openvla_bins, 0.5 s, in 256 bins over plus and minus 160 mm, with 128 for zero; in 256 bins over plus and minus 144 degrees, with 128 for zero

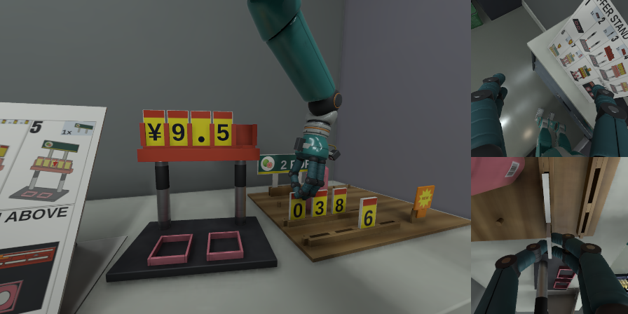R 164 90 402, -25 97 4, 26 11 -96, 0, tips 0 -9 145, 12 8 146, -12 8 146. L -428 -136 -142, -37 82 43, 44 -26 86, 126, tips 0 75 145, 12 -74 147, -12 -74 147. Base. Head -46 6. Camera 225, 0 -99 -11

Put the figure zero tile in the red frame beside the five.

126 98 122 128 128 128 1 128 128 128 128 128 128 128 128 128 128 128 128 128 128 128 255 128 128 128 128 128 128 128 128 128 128 128 128 128 128
